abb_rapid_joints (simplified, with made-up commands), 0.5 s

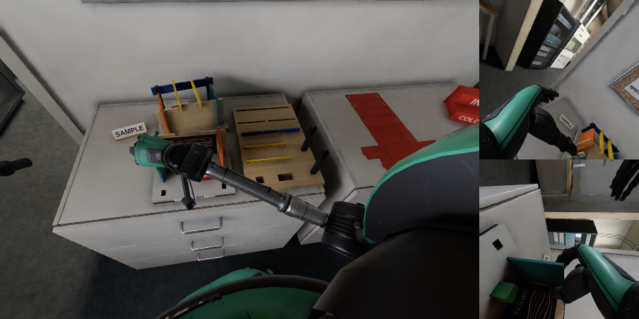R joints 17 18 -40 105 2 -39 -37, 530 0 842, 77 -14 -62, 28 95 13, 38, tips 15 20 124, 24 73 125, 6 73 125, -10 40 66, -22 39 59. L joints -14 17 12 143 25 -52 83, 460 220 1026, 65 -70 -31, -71 -70 10, 96, tips 15 12 123, 21 -106 124, 4 -106 125, -13 -107 122, -28 -104 102. Torso joints 274. Base. Head -26 50. Camera 108 -34 1318, 51 -29 -81, -44 -90 4
T_ROB_R: MoveAbsJ [16.9,18.3,-40.4,105.4,2.2,-38.6,-36.8], v10, fine, tool0;
T_ROB_R: g_MoveTo 38.2;
T_ROB_R: Set_thumb [15.0,20.0,124.5];
T_ROB_R: Set_index [24.0,72.9,125.0];
T_ROB_R: Set_middle [6.2,73.3,125.3];
T_ROB_R: Set_ring [-9.8,40.4,66.0];
T_ROB_R: Set_little [-21.7,39.4,59.1];
T_ROB_L: MoveAbsJ [-14.4,16.6,12.2,143.3,24.5,-52.1,82.6], v10, fine, tool0;
T_ROB_L: g_MoveTo 96.0;
T_ROB_L: Set_thumb [15.0,12.0,123.1];
T_ROB_L: Set_index [21.1,-105.7,124.2];
T_ROB_L: Set_middle [4.0,-106.2,125.3];
T_ROB_L: Set_ring [-12.6,-106.9,121.5];
T_ROB_L: Set_little [-28.1,-104.4,102.2];
Set_torso [274.3];
Set_base [0.0,0.0,0.0];
Set_head [-26.2,49.7];

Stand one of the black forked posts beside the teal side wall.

T_ROB_R: MoveAbsJ [11.4,16.0,-38.0,119.4,-8.9,-54.0,-32.2], v150, fine, tool0;
T_ROB_R: g_MoveTo 38.9;
T_ROB_R: Set_thumb [15.0,19.7,124.5];
T_ROB_R: Set_index [24.0,73.9,125.0];
T_ROB_R: Set_middle [6.1,72.8,125.2];
T_ROB_R: Set_ring [-9.8,40.4,66.2];
T_ROB_R: Set_little [-21.4,39.4,58.8];
T_ROB_L: MoveAbsJ [-14.4,16.5,12.1,143.4,24.4,-52.2,82.7], v10, fine, tool0;
Set_base [0.0,-0.1,0.0];
